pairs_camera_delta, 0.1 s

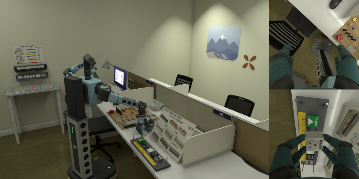R 74 344 1625, 9 98 18, 86 -16 49, 38, tips 19 -26 130, 19 28 131, -19 28 131, -19 -27 131. L -488 -116 2341, 2 96 29, 91 11 -41, 112, tips 19 66 131, 19 -66 131, -19 -66 131, -19 66 131. Base. Camera 1672, -2 -96 -28

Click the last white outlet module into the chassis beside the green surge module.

R: position x=+3 y=+57 z=-6 rotation rx=-0.5 ry=+5.5 rz=+1.4 grip=-14 thumb thumb_x=+0 thumb_y=+28 thumb_z=-11 index index_x=+0 index_y=-43 index_z=-23 middle middle_x=+0 middle_y=-43 middle_z=-23 ring ring_x=+0 ring_y=+41 ring_z=-22 | L: position x=+0 y=+0 z=+0 rotation rx=+0.0 ry=+0.0 rz=+0.0 | base forward=+0 left=+0 turn_left=+0.0
